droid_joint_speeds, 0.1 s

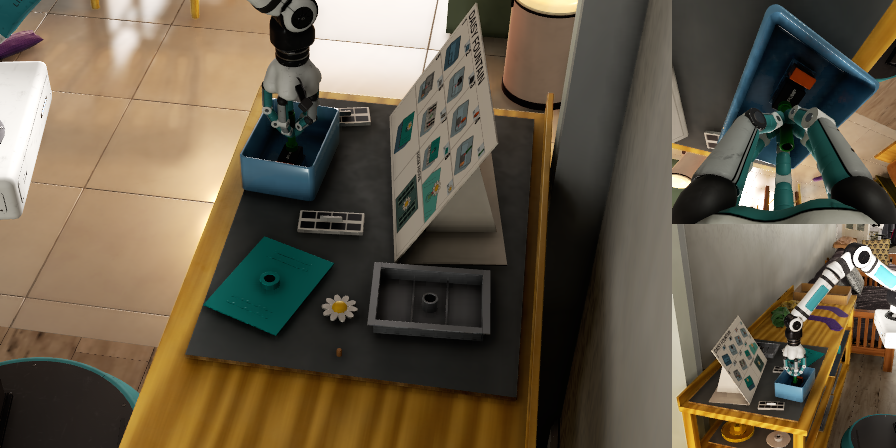R joints -27 45 92 1 44 -113, 575 265 102, -2 1 -100, -75 66 2, 9, tips 0 -9 146, 10 -4 147, 8 12 147, -9 11 147, -10 -3 145. Torso joints 692. Base. Camera 588 -1390 1338, 3 75 -67, 100 -4 0

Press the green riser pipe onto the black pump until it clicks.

[0.01, -0.02, 0.02, 0.00, -0.01, -0.01, 0.92, 0.000, 0.000, 0.000, 0.000, 0.000, 0.000, 0.000, 0.000, 0.000, 0.000, 0.000, 0.000, 0.000, 0.000, 0.000, 0.002, 0.000, 0.000, 0.00]
